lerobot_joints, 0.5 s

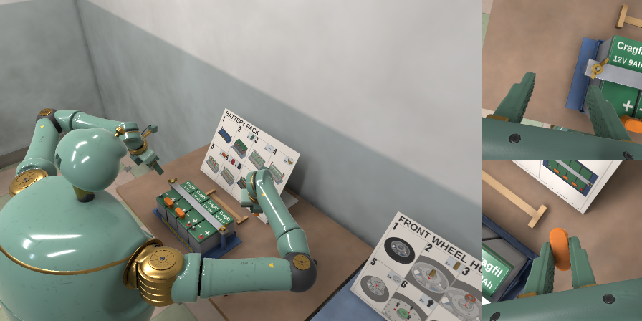R joints 93 56 -78 111 -129 90 -5, 554 -225 916, 32 20 -92, 55 -83 1, 18. L joints 113 51 -92 128 -134 100 34, 489 185 958, 39 -4 -92, -23 -97 -5, 60. Torso joints 229. Base. Camera -185 -624 1800, 66 42 -62, 55 -84 2
{"right_j1.pos": 93.4, "right_j2.pos": 56.0, "right_j3.pos": -77.5, "right_j4.pos": 111.5, "right_j5.pos": -128.6, "right_j6.pos": 89.9, "right_j7.pos": -4.9, "right_grip.pos": 16, "left_j1.pos": 113.2, "left_j2.pos": 51.5, "left_j3.pos": -92.5, "left_j4.pos": 128.3, "left_j5.pos": -133.9, "left_j6.pos": 99.7, "left_j7.pos": 33.6, "left_grip.pos": 55, "t1.pos": 228.5, "forward.pos": 0.0, "left.pos": 0.0, "turn_left.pos": 0.0}

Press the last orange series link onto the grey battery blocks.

{"right_j1.pos": 97.3, "right_j2.pos": 52.8, "right_j3.pos": -75.5, "right_j4.pos": 127.4, "right_j5.pos": -124.6, "right_j6.pos": 95.3, "right_j7.pos": -5.4, "right_grip.pos": 0, "left_j1.pos": 117.5, "left_j2.pos": 59.3, "left_j3.pos": -94.5, "left_j4.pos": 112.3, "left_j5.pos": -128.7, "left_j6.pos": 100.7, "left_j7.pos": 10.5, "left_grip.pos": 55, "t1.pos": 228.6, "forward.pos": 0.2, "left.pos": 0.0, "turn_left.pos": 0.0}
